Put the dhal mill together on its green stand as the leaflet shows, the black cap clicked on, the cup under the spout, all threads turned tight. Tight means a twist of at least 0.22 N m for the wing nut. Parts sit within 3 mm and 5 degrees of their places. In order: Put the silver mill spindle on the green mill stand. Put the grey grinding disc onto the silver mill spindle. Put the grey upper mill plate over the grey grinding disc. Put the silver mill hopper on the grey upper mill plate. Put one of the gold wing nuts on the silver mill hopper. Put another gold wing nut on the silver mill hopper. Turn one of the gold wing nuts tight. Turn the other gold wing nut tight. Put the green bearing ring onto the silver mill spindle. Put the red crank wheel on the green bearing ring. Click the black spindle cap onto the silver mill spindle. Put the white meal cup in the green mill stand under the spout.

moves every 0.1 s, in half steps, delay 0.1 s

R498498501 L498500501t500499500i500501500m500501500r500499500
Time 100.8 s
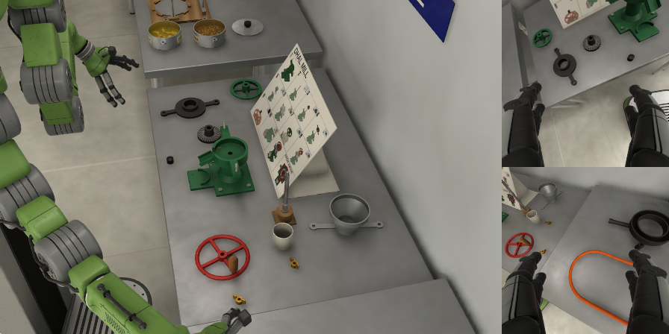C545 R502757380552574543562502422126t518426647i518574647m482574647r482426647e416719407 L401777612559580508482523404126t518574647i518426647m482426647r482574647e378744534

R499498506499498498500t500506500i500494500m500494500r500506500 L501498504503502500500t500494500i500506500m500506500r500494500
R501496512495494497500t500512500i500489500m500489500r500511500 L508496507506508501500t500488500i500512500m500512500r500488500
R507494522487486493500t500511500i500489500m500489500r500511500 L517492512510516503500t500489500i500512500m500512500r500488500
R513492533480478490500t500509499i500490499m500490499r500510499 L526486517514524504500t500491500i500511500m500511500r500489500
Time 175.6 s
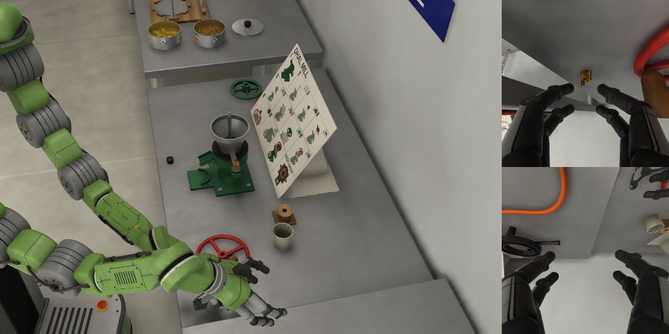C545 R509762411567571522469500595089t519448647i518553647m482553647r482448647e404754422 L495815445577563490513500599034t518525646i518475646m482475647r482525647e391771505

L501522502
L500512503
L498506504
hold
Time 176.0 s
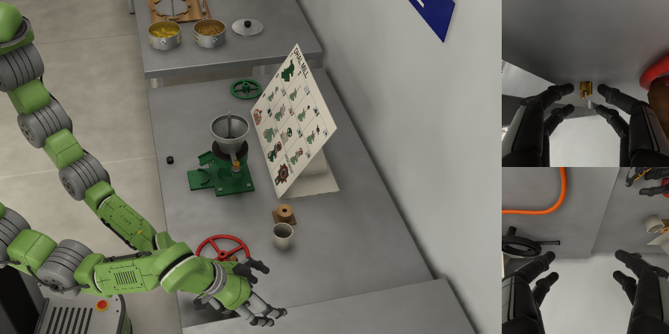C545 R509762412567571522469500595089t519448647i518553647m482553647r482448647e404754422 L496817445577563490513500599034t518525646i518475646m482475647r482525647e391771505

hold
Lt500498500i500502500m500503500r500497500
Lt500493500i500507500m500508500r500492500
Lt500489500i500511500m500512500r500488500
Lt500489500i500512500m500512500r500488500
Lt500496500i500512500m500505500r500495500
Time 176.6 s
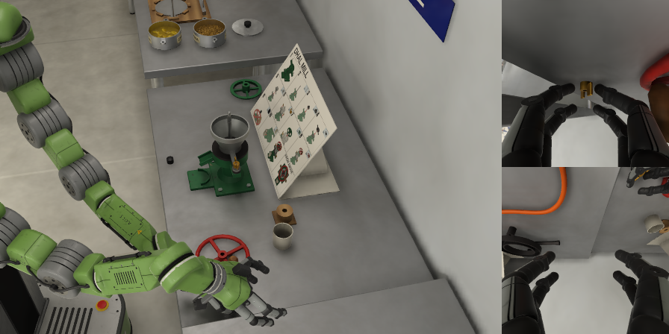C545 R509762411567571522469500595089t519448647i518553647m482553647r482448647e404754422 L496817445577563490513500599018t518515646i518481647m482485647r482515647e391771505

Lt500496501i500506500m500504500r500496500
Lt500499500i500503499m500502499r500498499
Lt500493497i500510495m500509496r500491496
Lt500489494i500518492m500515493r500485493
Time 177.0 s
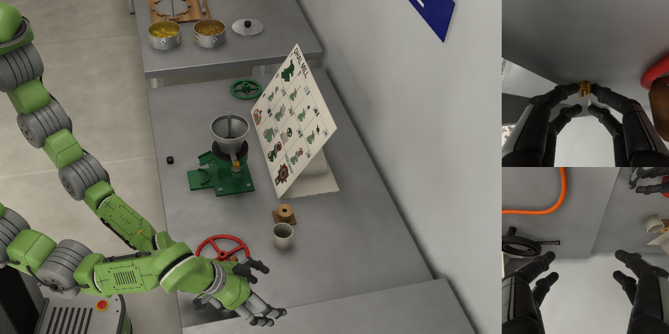C545 R509762412567571522469500595089t519448647i518553647m482553647r482448647e404754422 L496817445577563490513500599014t518513647i518483647m482490646r482510646e391771505

Lt500487494i500521491m500517492r500483492
Li500521491
hold
hold
L498494504
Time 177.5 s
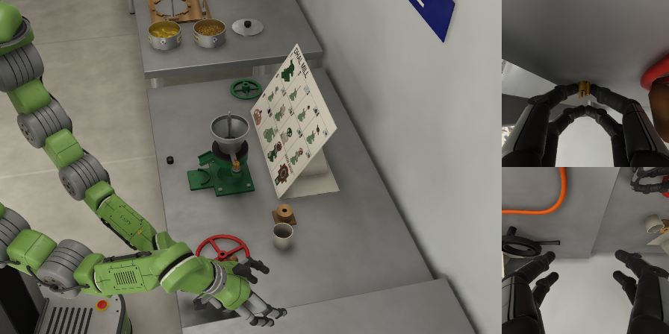C545 R509762411567571522469500595089t519448647i518553647m482553647r482448647e404754422 L496817445577563490513500599011t518511646i518484647m482494644r482505644e391771505

L497482505
L494462505t500490496i500518493m500511496r500489496
L491446507t500494498i500512496m500505499r500495499
L481436512t500495498i500511497m500504499r500496499
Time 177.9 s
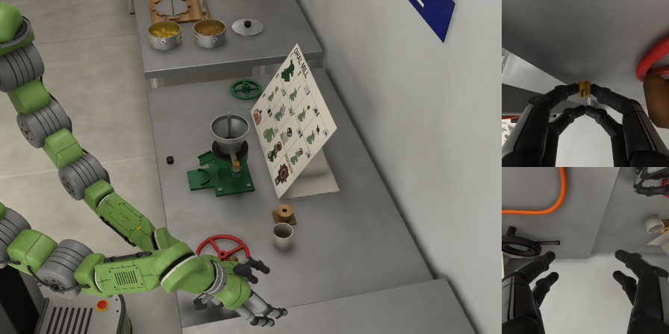C545 R509762412567571522469500595089t519448647i518553647m482553647r482448647e404754422 L494810446577563490513500599012t518512646i518484647m482494645r482506645e390771506

L470436521
L458436528t500492497i500513496m500507497r500493497
L450438534t500490496i500514494m500508496r500492496
L447448536t500489495i500515493m500510495r500490495
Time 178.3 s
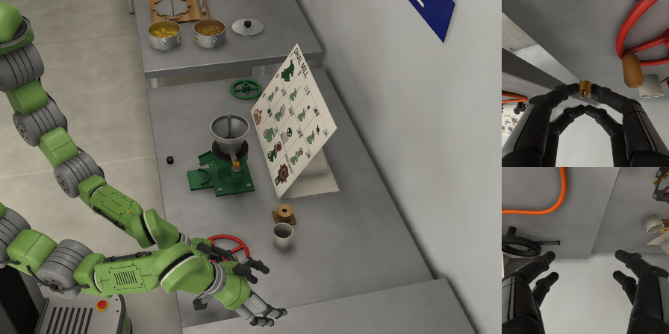C545 R509762412567571522469500595089t519448647i518553647m482553647r482448647e404754422 L486797452577563490513500599012t518512646i518485647m482494645r482506645e384774510

L449460535t500489495i500517492m500511494r500489494
L461474528t500487494i500518492m500512493r500488493
L475486517i500519492m500513493r500487493
L489496509t500487494
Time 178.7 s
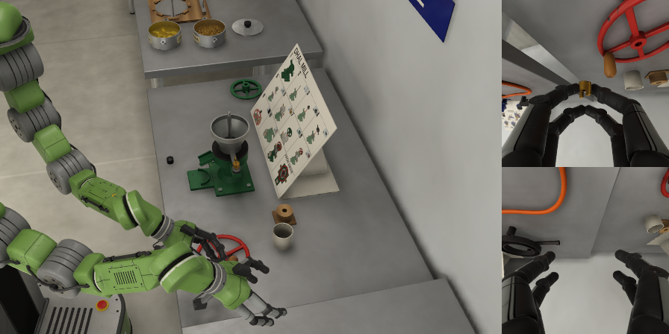C545 R509762412567571522469500595089t519448647i518553647m482553647r482448647e404754422 L479793456577563490513500599011t518512646i518485646m482494644r482505644e379777515

L495498504t500491496i500514495m500508497r500492497
Lt500494498i500508497m500503499r500497499
hold
Li500509497
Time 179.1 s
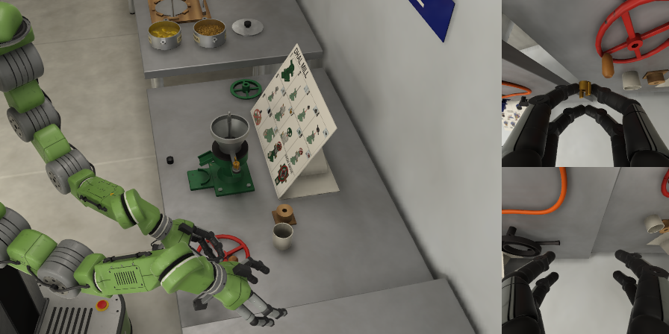C545 R509762411567571522469500595089t519448647i518553647m482553647r482448647e404754422 L479793456577563490513500599012t518512646i518484647m482494645r482506645e379777515

B499506500
B498517499
B496530498
B495541498
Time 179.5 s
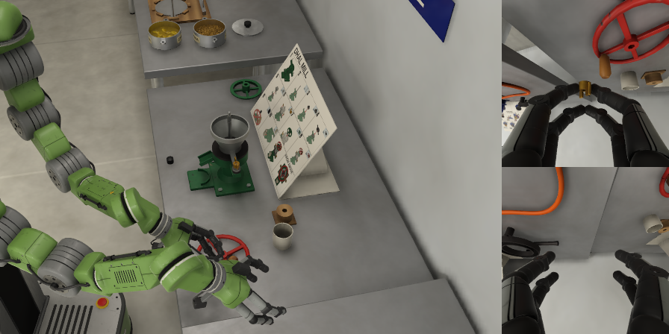C545 R508762416567571522469499595089t519448647i518553647m482553647r482448647e403754428 L478793461577563490513499599012t518512646i518484647m482494645r482506645e378777521

B494551498
B493559498
B492565497
B491568497
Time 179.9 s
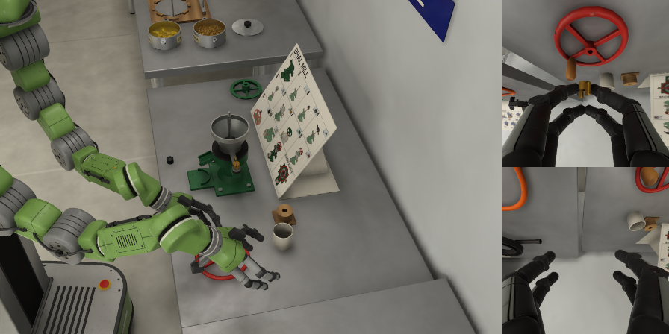C545 R505762443567571521470500595089t519448647i518553647m482553647r482448647e400754451 L476793488577563489514500599012t518512646i518484647m482494645r482506645e376777544

B491569497
B492568497
B493564497
B493558497
